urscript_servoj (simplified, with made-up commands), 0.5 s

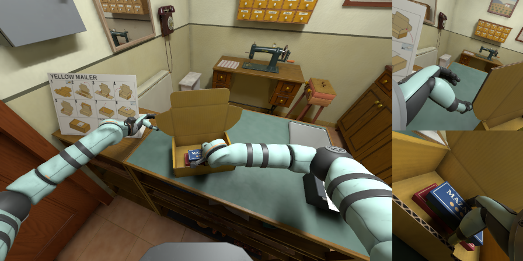R joints 65 37 -75 107 55 -92 109, 477 -42 12, 3 -1 -100, 99 13 3, 81, tips 12 -11 103, 18 88 104, 3 88 104. L joints 39 52 -35 95 73 -32 75, 588 158 116, 16 -86 -49, -98 -19 1, 52, tips 12 -7 105, 18 -71 105, 4 -72 105. Torso joints 274. Base. Head 0 40. Camera 123 1 544, 70 0 -71, 0 -100 0
right: servoj([1.1339, 0.6469, -1.3077, 1.8751, 0.9606, -1.6032, 1.8996])
right: rq_move(0)
right: set_thumb([0.012, -0.011, 0.103])
right: set_index([0.018, 0.088, 0.104])
right: set_middle([0.003, 0.088, 0.104])
left: servoj([0.6724, 0.9014, -0.6032, 1.6618, 1.2718, -0.5635, 1.3166])
left: rq_move(89)
left: set_thumb([0.012, -0.007, 0.105])
left: set_index([0.018, -0.071, 0.105])
left: set_middle([0.004, -0.072, 0.105])
set_torso([0.274])
set_base([0.000, 0.000, 0.0000])
set_head([-0.0017, 0.6984])

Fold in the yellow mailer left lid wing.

right: servoj([1.1287, 0.6416, -1.3128, 1.8493, 0.9713, -1.5753, 1.8757])
right: set_thumb([0.014, -0.009, 0.104])
right: set_middle([0.005, 0.089, 0.107])
left: servoj([0.6788, 0.8623, -0.6012, 1.6592, 1.2072, -0.5856, 1.3657])
left: rq_move(88)
left: set_thumb([0.013, -0.007, 0.105])
left: set_index([0.018, -0.072, 0.105])
set_head([0.0004, 0.6972])
